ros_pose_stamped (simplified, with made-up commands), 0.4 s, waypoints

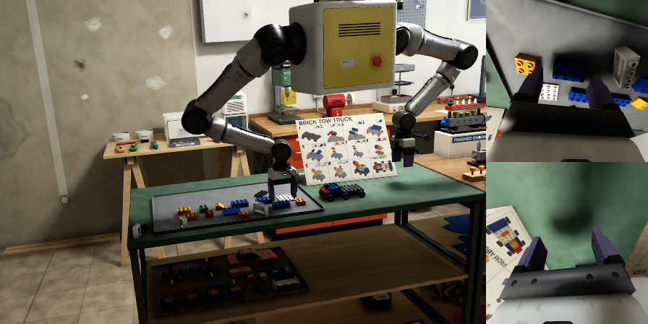R 140 -400 922, 0 0 -100, -98 19 0, 77. L 159 154 876, 1 0 -100, 17 99 0, 75. Camera -1247 892 1436, 89 -37 -26, -40 -92 -6
right_pose: {position: {x: 0.1404, y: -0.3996, z: 0.9222}, orientation: {x: -0.638, y: 0.770, z: 0.000, w: 0.001}}
right_gripper: {position: 0.0769}
left_pose: {position: {x: 0.1590, y: 0.1543, z: 0.8760}, orientation: {x: 0.085, y: 0.996, z: -0.001, w: 0.003}}
left_gripper: {position: 0.0745}

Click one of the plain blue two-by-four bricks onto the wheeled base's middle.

right_pose: {position: {x: 0.1402, y: -0.4002, z: 0.9223}, orientation: {x: -0.638, y: 0.770, z: 0.000, w: 0.000}}
left_pose: {position: {x: 0.1599, y: 0.1607, z: 0.8701}, orientation: {x: 0.085, y: 0.996, z: 0.000, w: 0.003}}
